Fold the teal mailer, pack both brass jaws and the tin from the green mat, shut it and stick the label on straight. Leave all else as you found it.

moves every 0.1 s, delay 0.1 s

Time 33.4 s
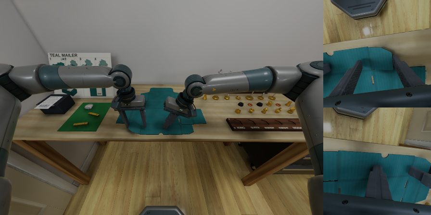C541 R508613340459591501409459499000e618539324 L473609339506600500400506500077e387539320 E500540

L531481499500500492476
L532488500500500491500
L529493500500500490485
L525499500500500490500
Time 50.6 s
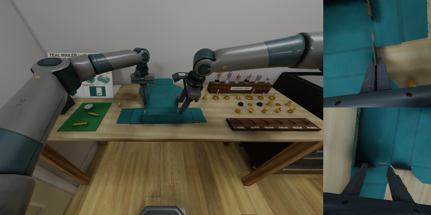C541 R531596363486595528499472596050e619516316 L478606388499600498400499498002e413538332 E500540

L500492490526501500500
L501493490526501500500e471488486
L501493490526501500500e475489487
L501494489526501500500
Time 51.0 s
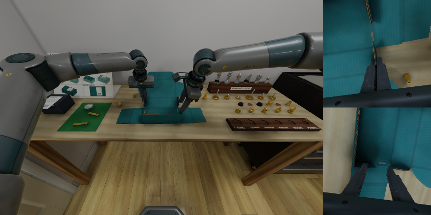C541 R531596363486595528499472596050e619516316 L478604386499597524400499498002e404535328 E500540

L501495489526501500500
L501496489525501500500
L501497488525501500500
L501498488525501500500
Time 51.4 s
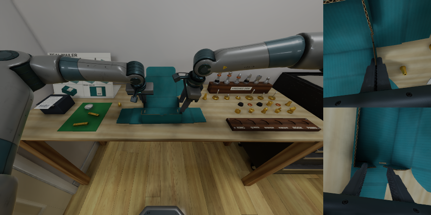C541 R531596363486595528499472596050e619516316 L478603383498584554400499497002e397533325 E500540

L501499488526501500500
L501499488526501500500e504518505
L501500488526501501500e506518507
L501500489525501501500
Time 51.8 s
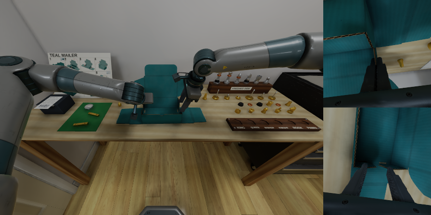C541 R531596363486595528499472596050e619516316 L478602380498567574400500497002e397537325 E500540

L502501489525501501500
L502501490522501500500
L502501493515500500500
hold
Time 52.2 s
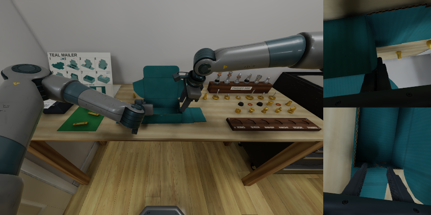C541 R531596363486595528499472596049e619516316 L478602376498544590400500498002e400544328 E500540

hold
hold
hold
R501509501493501499500
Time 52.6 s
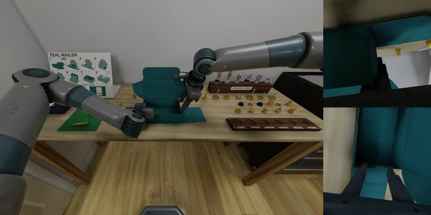C541 R531596363486595528498472596049e620516316 L478602375497539592400500497002e402546329 E500540

R501511501485501499500e487509513
R501513502479501499500e482512517
R500514501478500499500e480514519
R500512501484500499500
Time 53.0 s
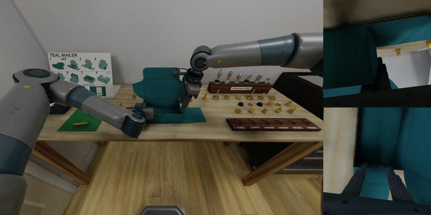C541 R531597364487599509499491600050e616518320 L478603375497539592400500497002e402547329 E500540

L501500499501501500526
hold
hold
hold
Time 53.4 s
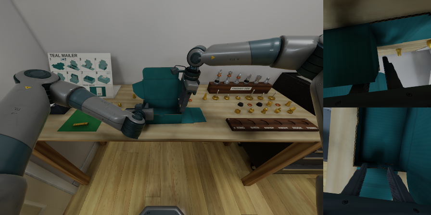C541 R531598364487599501498499600051e613520322 L478603375498538592400500498028e402547330 E500540

R501508500 L500500501499500501500
L500502498492500500500
L500503494485500500500e494485495
L500505491479499499500e489480493
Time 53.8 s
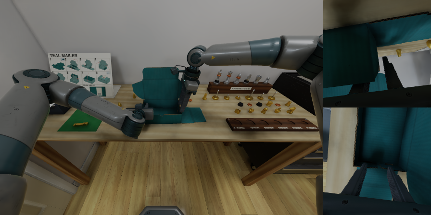C541 R531598364487599501498499600051e613520322 L478604375498544590400500498028e401546329 E500540

L500506489477499500500e489478493
L500506489476499499500e489479492
L500506489476500499500
L501505489475500499500
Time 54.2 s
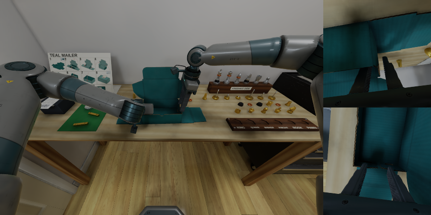C541 R531598364487599501498499600051e613520322 L478605372498562578400500497028e399540327 E500540

L500506489475500499500
L501506489475499499500
L501506489476499499500
L501506489476499499500
